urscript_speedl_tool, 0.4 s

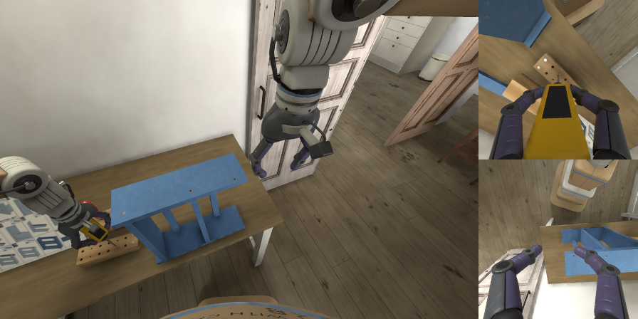R 80 301 244, 0 100 0, -96 0 -28, 52, tips 0 -35 146, 0 34 147. L -451 632 235, 1 100 -1, -39 -1 -92, 34, tips 0 25 145, 0 -26 146. Base. Camera 813, 0 75 66, 100 0 0

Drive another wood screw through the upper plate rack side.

speedl(in_tool([0.000, 0.000, 0.000, 0.00, 0.00, 0.00]), a=5) # right
rq_move(149) # right
set_thumb([0.000, 0.000, 0.000]) # right
set_index([0.000, 0.000, 0.000]) # right
speedl(in_tool([-0.002, 0.001, 0.016, 0.00, 0.00, 0.00]), a=5) # left
rq_move(215) # left
set_thumb([0.000, 0.000, 0.000]) # left
set_index([0.000, 0.000, 0.000]) # left
set_base([0.000, 0.000, 0.000])
